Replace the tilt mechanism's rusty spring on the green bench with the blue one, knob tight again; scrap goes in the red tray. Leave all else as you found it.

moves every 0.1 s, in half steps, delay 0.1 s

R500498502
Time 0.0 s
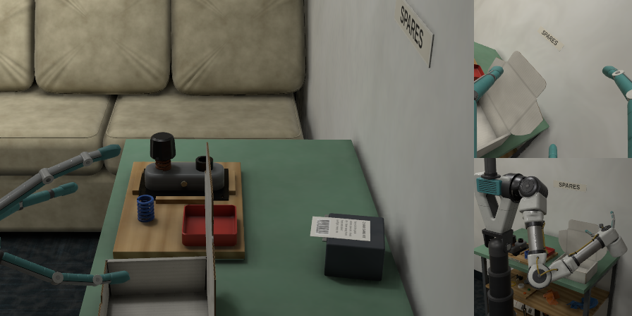C526 R459622473582507557557483420175t500404700i583548700m417548700e328641485

B499503500
B496512500
B491524500
B486536500
B482546500
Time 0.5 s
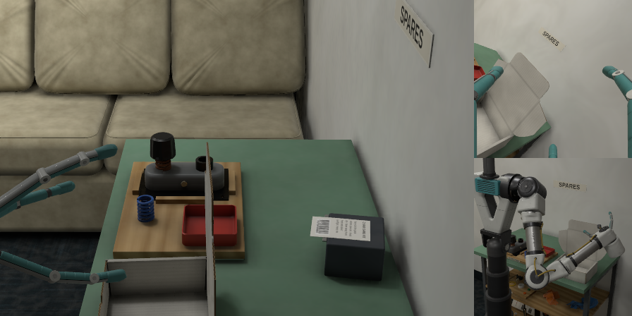C526 R457623477582507557557484420175t500404700i583548700m417548700e326641489

B479555500
B476560500
B475563499
B475563499
B476561500
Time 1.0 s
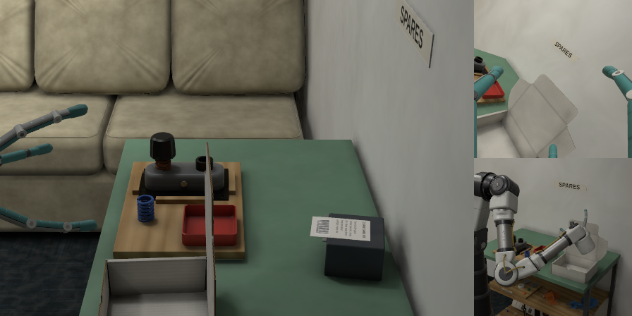C526 R441622507582507557557483420175t500404700i583548700m417548700e312641517

B477557500
B480551500
B484543499
B488533500
B492521500
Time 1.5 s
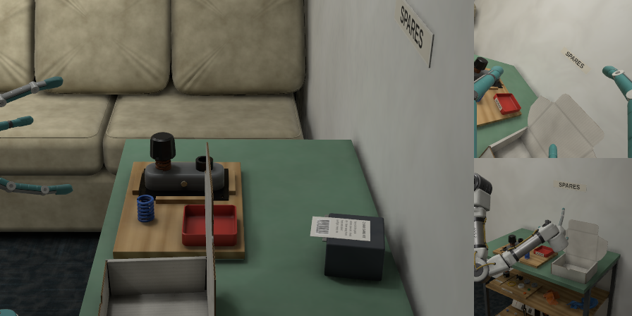C526 R429622532582507557557483420175t500404700i583548700m417548700e299641543

hold
hold
hold
hold
hold
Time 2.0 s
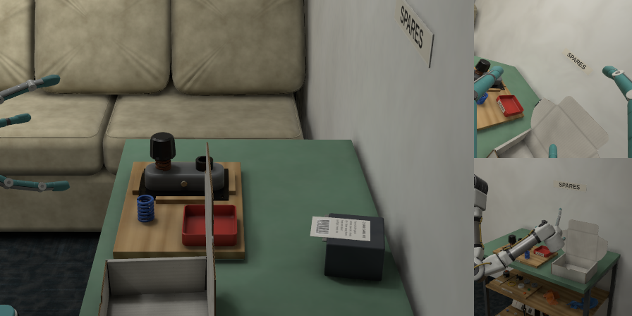C526 R427623534582507557557484420175t500404700i583548700m417548700e297641547

hold
hold
hold
hold
hold
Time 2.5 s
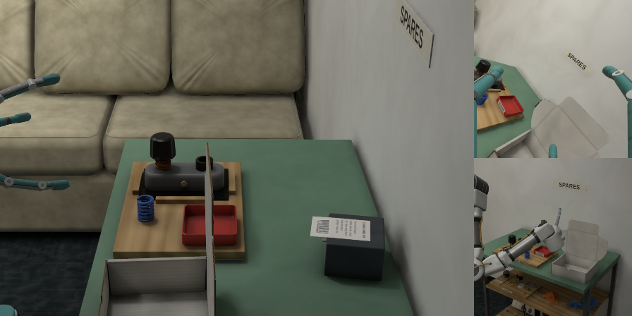C526 R427622535582507557557483420175t500404700i583548700m417548700e296641548

hold
R525498531502494520500t500505500i495497500m505497500
R551496557501486540500t500511500i491495500m509495500
R572496584501482558500t500512500i490494500m510494500
R580500594501482564500t500511500i491495500m510495500
R580504602499484566500t500511500i490495500m510495500
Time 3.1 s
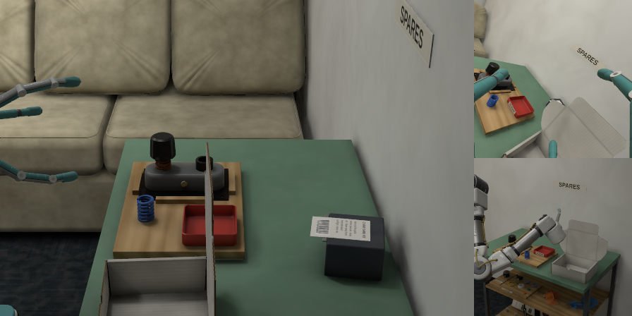C526 R433623542576519562564494423158t500415700i574543700m426543700e299636537

R580506608497486566500t500511500i491495500m509495500
R577508618493488566500t500511500i491494500m509494500
R575510622491492566500t500511500i491494500m509494500
R565512621487496562500t500511500i490494500m509494500
R557514615487498556500t500511500i490495500m510495500
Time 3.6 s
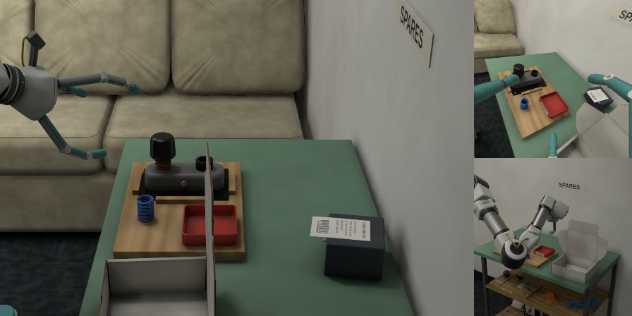C526 R448627564553551568567524430123t500433700i559534700m441534700e322616508

R544514601485500544500t500511500i490495500m510495500
R532512579487502534500t500511500i490494500m510494500
R521510558489502524500t500511500i490494500m510494500e588416486
R515508546492504518500t500501500i499499500m501499500e568482507
R513508546494502516500t500511498i486492498m514492498e561544525
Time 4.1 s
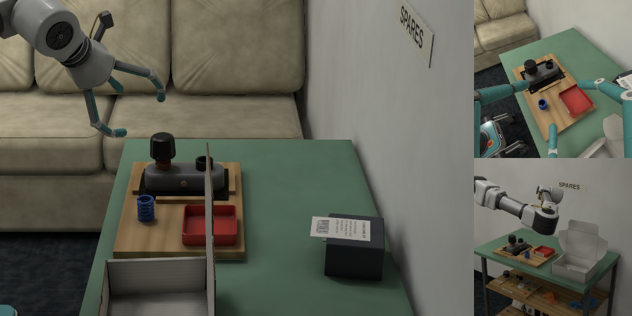C526 R456632582533571562558537427086t500451700i543525700m457525700e351586495

R515508550492502516500t500503500i498499500m502499500e565572537
R519512568488502522500t500502500i498499500m502499500e591604564
R524520595479504528500t500498501i502501501m498501501e628616597
R525526623471506533500e657604623
R527530643465508533500t500501500
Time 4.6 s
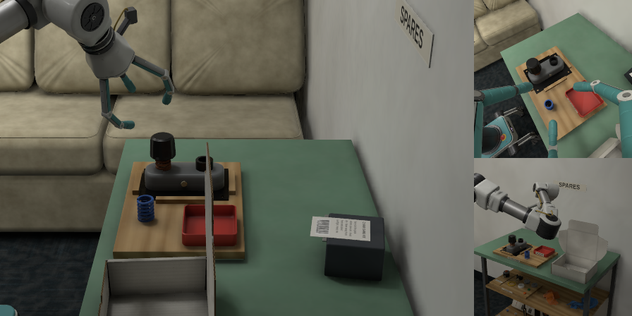C526 R459635593523579557551540424075t500456699i538522700m462522700e368601505

R521532648459510529500
R513536650455512525500
R505538648454512521500e639502653
R501540648452512517500e631468645
R499542646450514513500e621446647
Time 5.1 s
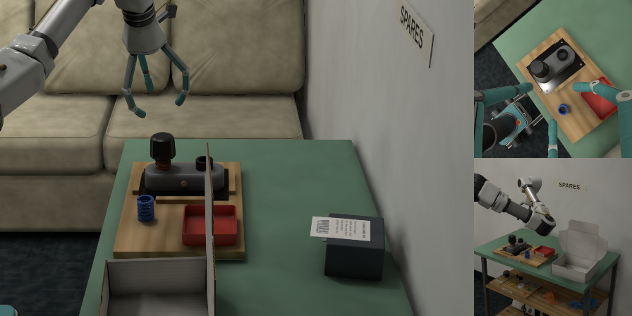C526 R463644620507594532538527412073t500457700i537521700m463521700e401612535

R499544646450514511500e613428654
R497538620458512507500e587432634
R496522576e552452585
R497508532488504502500
R496500506
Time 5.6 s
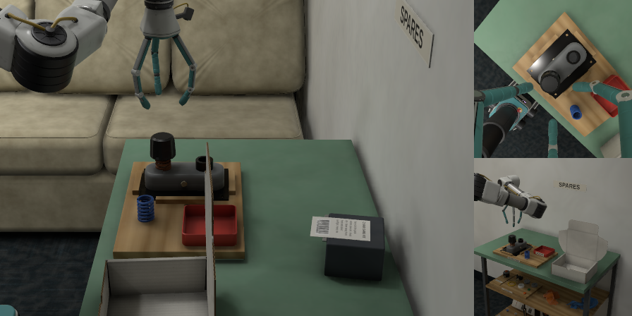C526 R463653645500600501529501404073t500457700i537521700m463521700e422600564

hold
hold
hold
hold
R496498504
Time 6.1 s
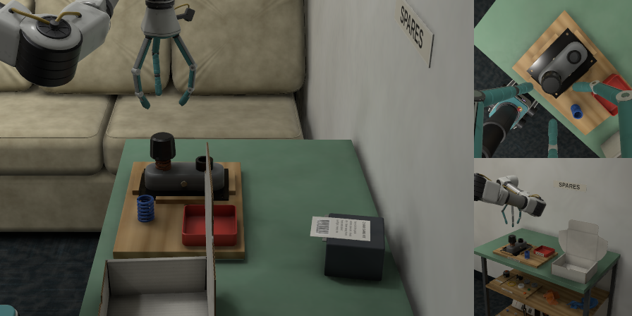C526 R463653645500600500528500404073t500457700i537521700m463521700e423599565

R496496508
hold
hold
hold
hold
R496530502500504500500t500503500i498499500m502499500
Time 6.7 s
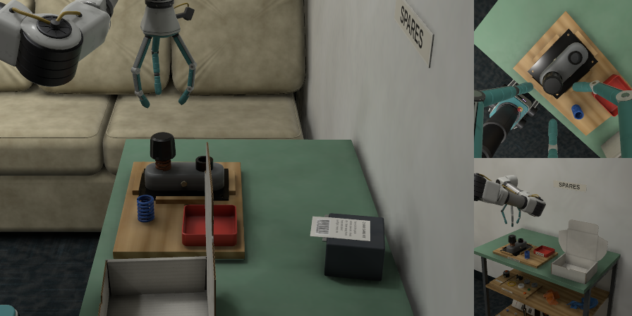C526 R462653646500600500528500404073t500457700i537521700m463521700e423599565

R494560502500510498500t500504499i494497499m506497499
R492588502500514500500t500513498i483490497m517490497
R492594502500516498500t500501500i499500500m501500500
R494590502500516500500t500497501i505503501m495503501
R494580502500518498500t500497501i506504501m494504501
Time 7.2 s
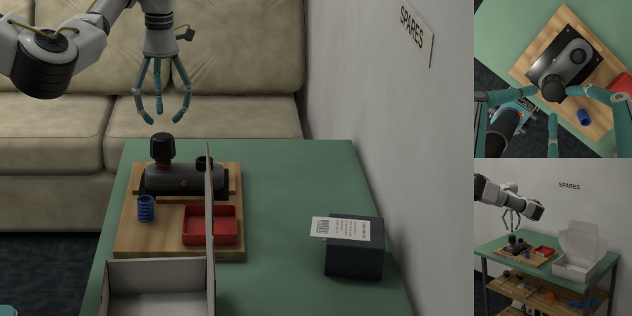C526 R462666646500600500521500402056t500464699i529517699m471517699e420605565

R496568502500516498500t500500501i502501500m498501500e486526500
R498558500500514498500t500501500
R498546500
R498536500500506500500
R498522502
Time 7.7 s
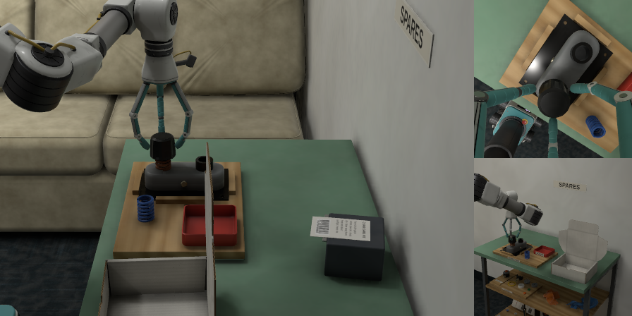C526 R462679646500600500512500401064t500462699i533519699m467519699e417611566

hold
hold
Rt500503500i498499500m502499500
Rt500508500i493496500m507496500
Rt500503500i496497500m504497500
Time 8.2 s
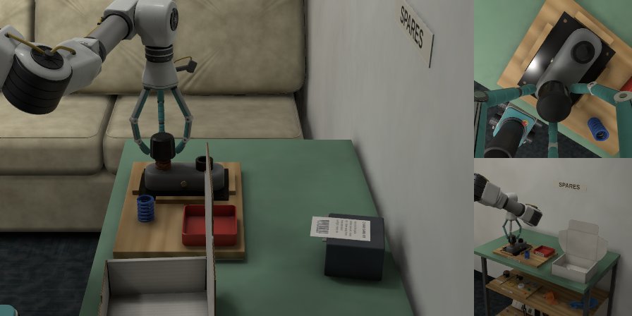C526 R462681646500600500511500401061t500464699i532519699m468519699e417613566

Rt500516496i480488495m520488495
Rt500504500i501500500m499500500
Rt500509498i488493497m512493497
Rt500523493i469483489m530482489
Rt500537486i452473478m547472478
Rt500537486i451472477m548472477
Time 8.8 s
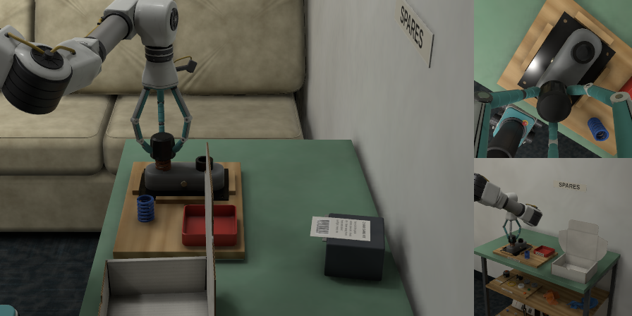C526 R462681646500600500511500401048t500471698i527516699m474516699e417613566

hold
R498498500
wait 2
R498498500500492500500
R498498500500484500500
R498498500500472500500
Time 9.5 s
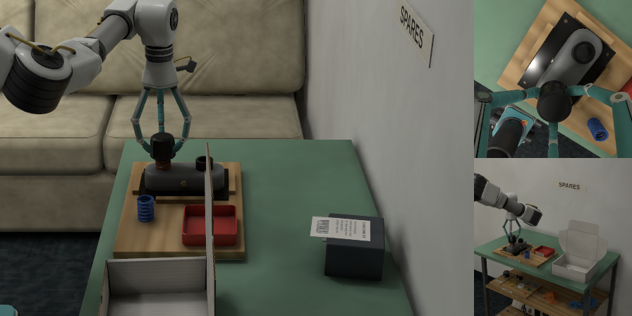C526 R462681646500600500513500401047t500472698i527516698m474515698e417612566

R496498500502462500500
R496498500502450500500
R496498500500440500500
R496498500500424500500e512474490
R496498500500408500500
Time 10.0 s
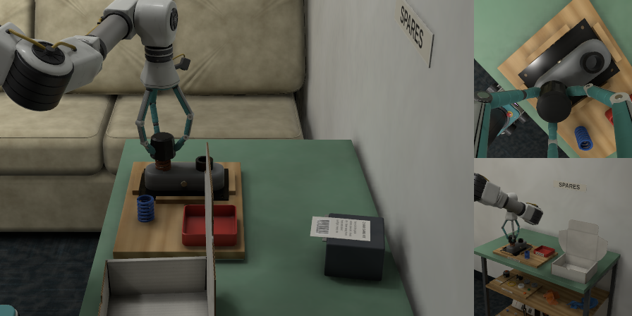C526 R462681646500600500542500409047t500472698i526516698m473515698e417611565

R496498500500390500500
R496498500500376500500m549474477
R496498500500366500500
R498498500500362502500e516462492
R498498500500360502500
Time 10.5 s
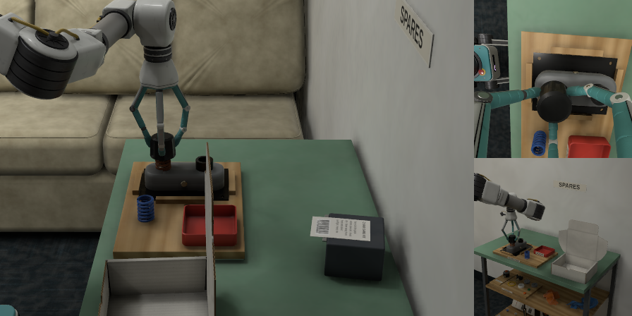C526 R461681646501600500594499467047t500472698i526516698m474516698e420605564

R498498500500360502500
R498498500500362502500
R498498500500362502500e514464496
R500498502500362502500
R500498502500360500500
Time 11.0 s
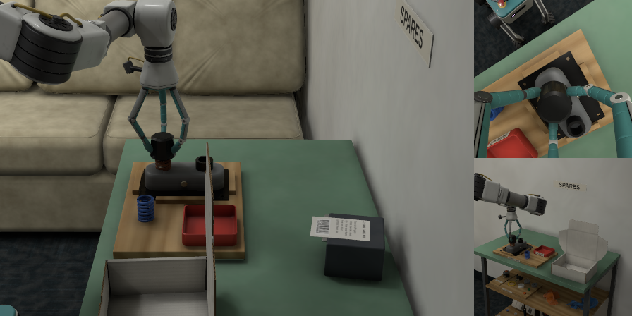C526 R461681645500600500581500559047t500472698i526517698m474516698e423598562

R498498502500360500500
R498498502500360500500t500535488m549475478e510470502
R498498502498362500500
R498498504498362500500
R498498504498362500500
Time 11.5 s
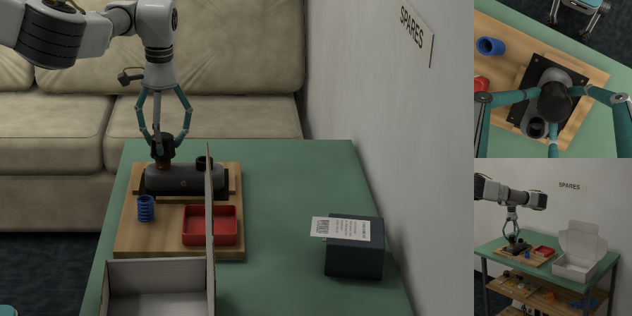C526 R462681645500600501497499600047t500472698i526517698m473516698e425592562

R498498504498360500500e510472506
R498498504498360500500m550475477
R496498504498360500500
R496498504500362500500
R496498504500362500500
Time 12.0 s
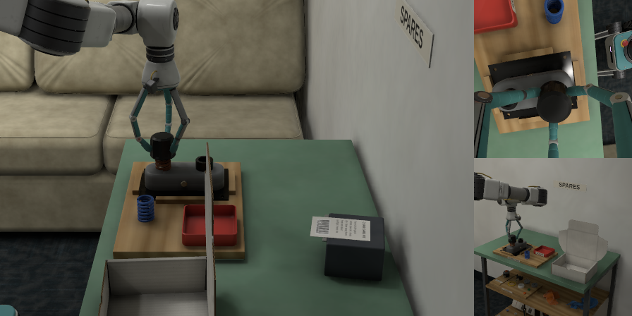C526 R462681645500600500416500554046t500472698i526516698m474516698e427586563

R496498502500362500500e508476506
R496498502498360498500
R494498502500360498500
R494498502500360498500
R494498502500362500500
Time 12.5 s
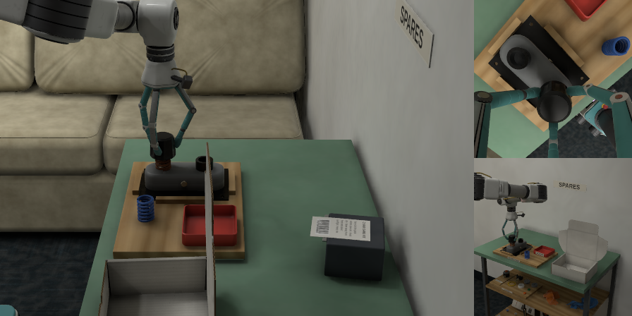C526 R462681646500600500408500462046t500472698i527516698m474516698e429582565

R496498502500368500500e504480502
R496498500500404500500
R496498500
R496498500500480498500
hold
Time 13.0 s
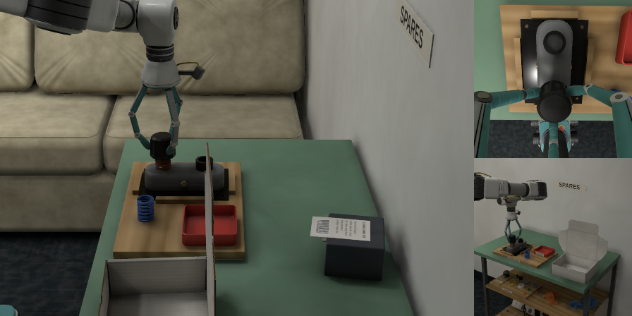C526 R462681646500600500454500411046t500472698i527516698m474516698e429578565

hold
hold
R498498500500502500500t500518495i474485492m526486492
R498498500500504500500t500499500i500500501m500500501
R498498500500508500500i501500500m499500500
R498500500500514500500t500499500i501501500m499501500
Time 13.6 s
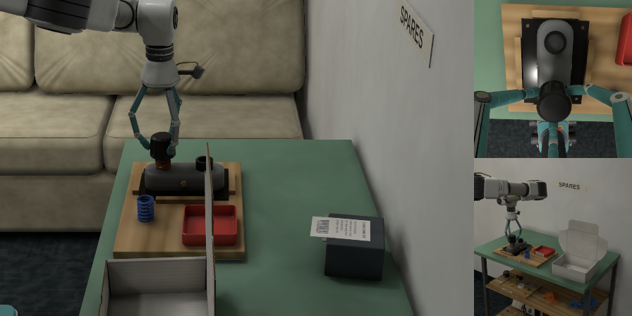C526 R462681646500600500454500411050t500470698i528516699m473516699e429578566

R498500500500526500500t500499500i501501500m499501500
R498500500500544500500t500499500i501502500m498501500
R498498500500578498500t500495500i504503500m495502500
R498498500500608498500t500494501i504503500m495502500e496514494
R498498502500632500500t500494501i502501500
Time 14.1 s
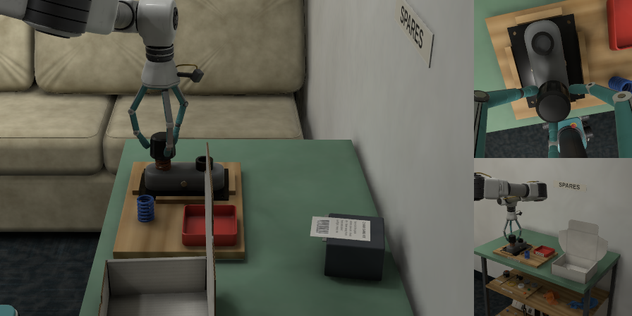C526 R462681646500600500430500428059t500465698i532518699m469519699e429579565

R500496502500640500500t500498501
R500498500500644500500
R498498500500644500500e494520494
R498498500500646500500
R496498500500646500500
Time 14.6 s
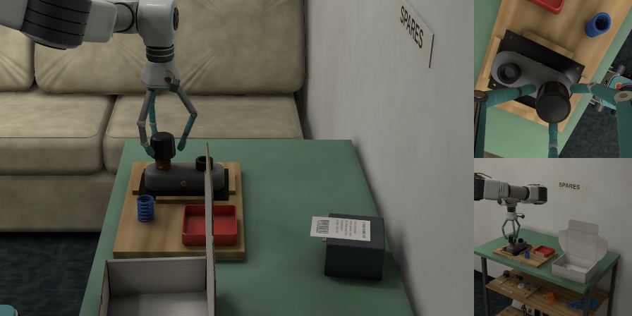C526 R462681645500600500402500517064t500462699i533519699m467520699e428584564

R496498502500646500500
R496498500498644500500
R498498502498644500500e492524498
R496498502500644500500
R496498502500644500500
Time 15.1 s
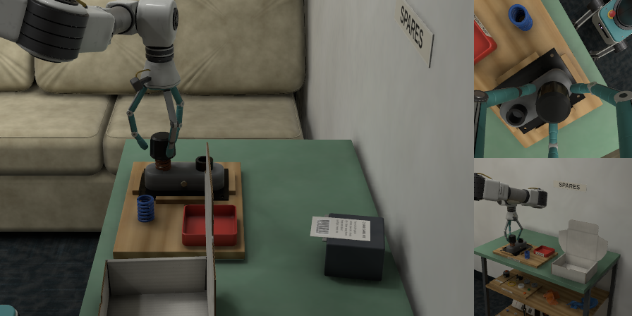C526 R462681645500600500462500593064t500462699i533519699m467520699e426589563

R496498502500646500500e490526496
R496498502500646500500
R498498502500646500500
R496498502500644500500
R496498502500644500500e490530500
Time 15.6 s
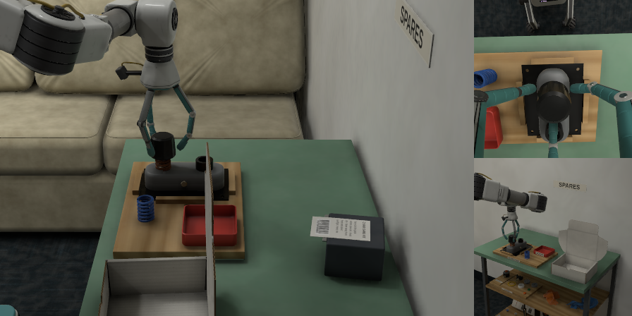C526 R461681645500600501559500581064t500462699i533519699m467520699e424594562

R498498502498644500500
R498498504498644500500
R498498504500646500500
R498498504500646500500e486534504
R498498502500646500500
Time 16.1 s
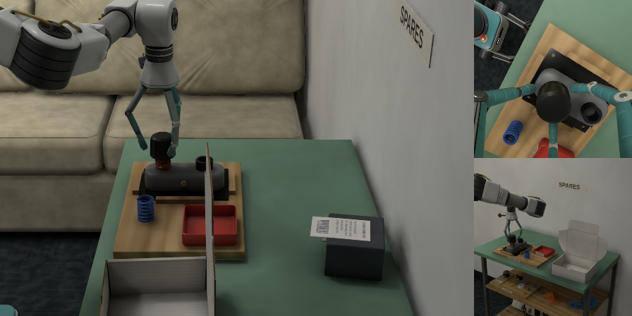C526 R461681646500600500600500493064t500462699i533519699m467520699e422601563

R498498502500644498500
R498498502498644500500e482536508
R498498504498640498500t500503500i498499500m502499500
R498498502500620500500t500508500i493496500m506496500
R498500504500592500500t500501500i499499500m501499500
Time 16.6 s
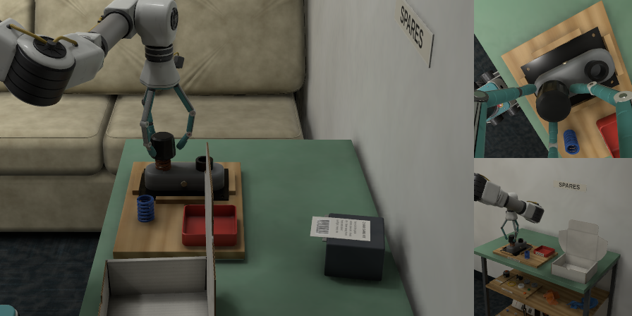C526 R461681646500600500549500413061t500464699i532519699m468519699e419608564

R498498502500560500500t500510498i487492498m513492498
R498498502500534500500t500523493i470483490m529483491
R498498502498512500500t500536487i454474480m544474481e502496498
R498498502500492500500t500535487i452475478m545474479
R498498502500448500500
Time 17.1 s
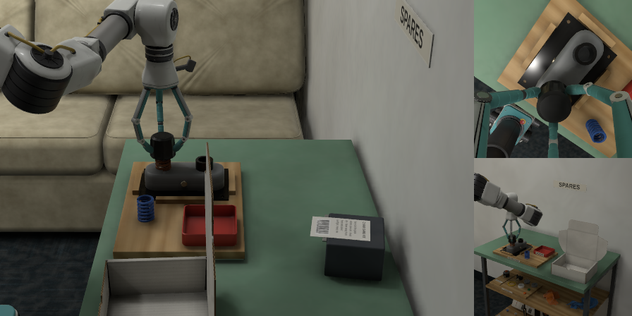C526 R462681646500600500516500401046t500472697i528514698m474516698e417612566

R496498500500406500500m544473479
R496498500500372500500i454474479m545474479e516464484
R496498500500358500500
R496498500502352500500
R498498500502352500500e516458486
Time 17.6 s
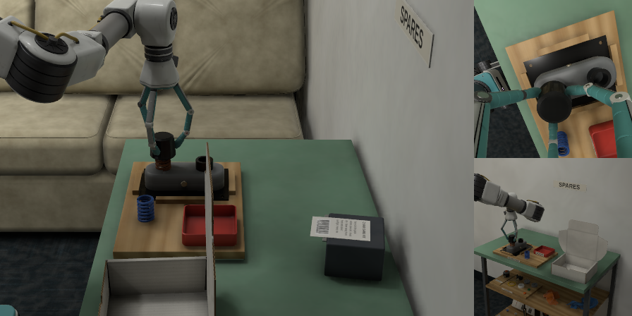C526 R461681646500600499576499435046t500472697i527515698m474515698e420607564

R498498500502352502500
R498498500500352502500
R498498500500352502500
R498498500500350500500
R498498500500350500500e514464496
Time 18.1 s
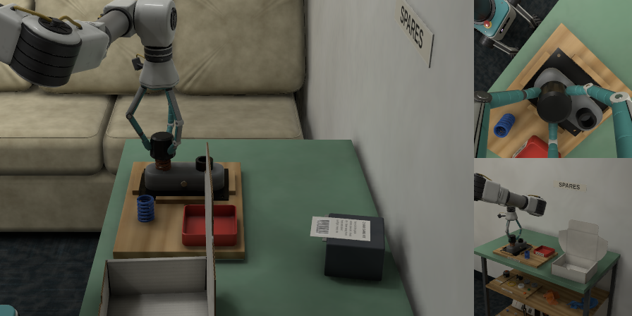C526 R461681645500600500595500532046t500472697i527515698m474515698e423599563

R498498500500350500500
R500498502498352502500
R500498502498352502500t500532489m546475478
R500498502498352500500e512468506
R498498502500352500500
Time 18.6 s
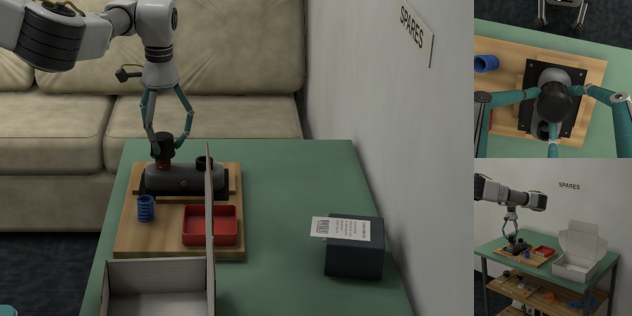C526 R462681645500600500521500598046t500472697i527515698m474515698e425593562

R498498502500350500500
R498498504498350500500
R498498504498350500500e510472508
R496498504498352500500
R496498504500352500500
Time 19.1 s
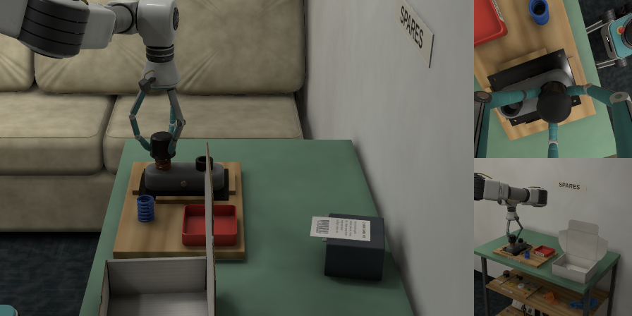C526 R462681645500600500426500568046t500472697i527515698m474515698e427587563

R496498504500352500500
R496498502500350498500e508474506
R496498502500350498500
R496498502500350498500
R496498502500352498500
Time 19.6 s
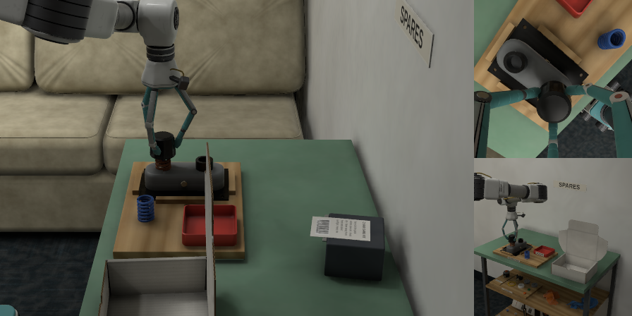C526 R462681646500600500404500471046t500472697i527515698m474515698e429582564

R494498502500352500500
R496498502500360500500e504480504
R496498502500398500500
R496498500500442498500
hold
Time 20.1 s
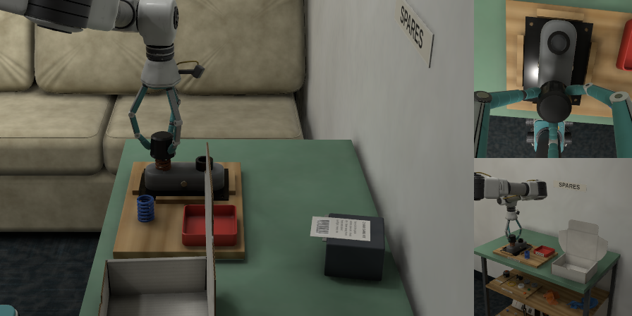C526 R462681646500600500464499407046t500472697i527515698m474515698e429578566

hold
hold
hold
R498498500500502500500t500517496i475487492m524487492
R498498500500504500500t500501500i500500501m500500501
R498498500500508500500t500499500i501500500m499500500
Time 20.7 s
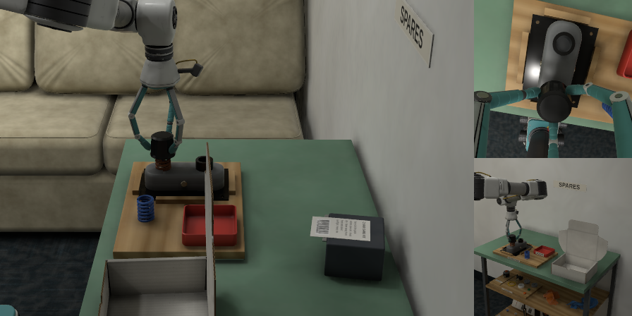C526 R462681646500600500470500405047t500471698i528514699m474516698e430577566

R498498500500514500500t500499500i501501500m499501500
R498498500500526500500t500499500i501501500m499501500
R500498502500544500500t500499500i501502500m498501500
R500498502500578500500t500495500i503504500m495502500
R500498502500612500500t500493501e496514494
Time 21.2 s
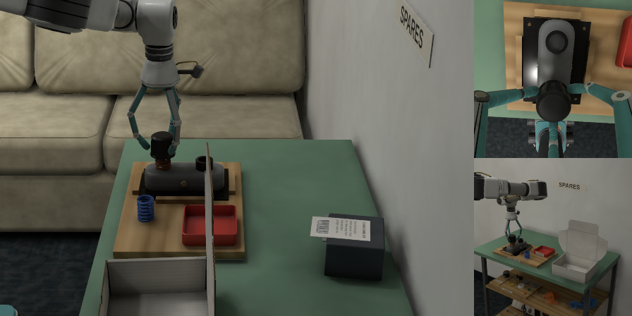C526 R462681646500600500454499411054t500468698i531516699m472517699e429578565

R498498500500634500500m497501500
R498498500500644498500t500498501m498501501
R498498500500648498500
R498498500500650500500e494522494
R498498500500650500500
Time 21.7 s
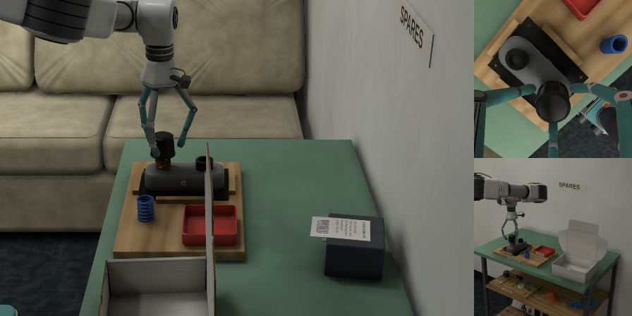C526 R462681645500600500401500484064t500462699i533519699m467520699e428582564

R498498500500650500500
R498498500500648500500
R496498502500648500500e492524494
R496498502500648500500
R496498502500650500500
